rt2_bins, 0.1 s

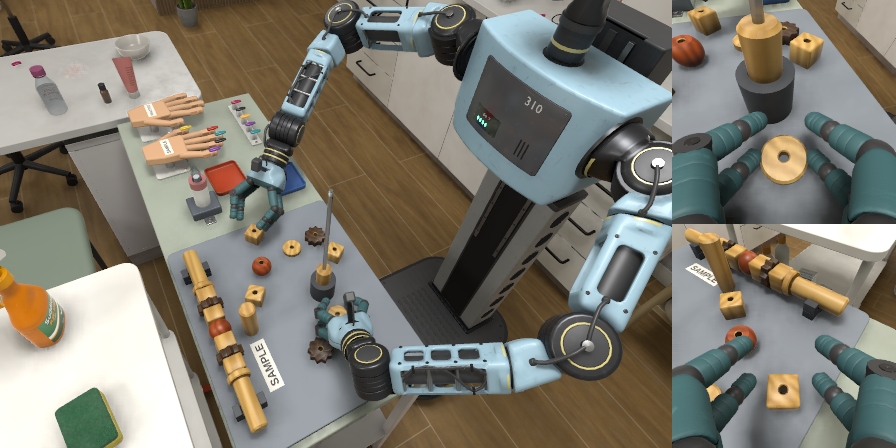R 569 -210 91, 65 50 -58, 61 -79 0, 50, tips 19 -33 131, 19 33 131, -19 33 131, -19 -33 131. L 485 52 39, -20 -79 -57, -97 25 -1, 29, tips 19 24 131, 19 -21 130, -19 -27 131, -19 27 131. Base. Camera 732 381 825, -35 -52 -78, -87 48 7

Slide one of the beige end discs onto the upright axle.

0 128 128 128 128 128 128 139 128 128 128 128 128 128 128 128 128 128 128 128 128 128 128 128 128 128 178 128 134 130 128 117 132 128 117 132 128 139 132 128 128 128
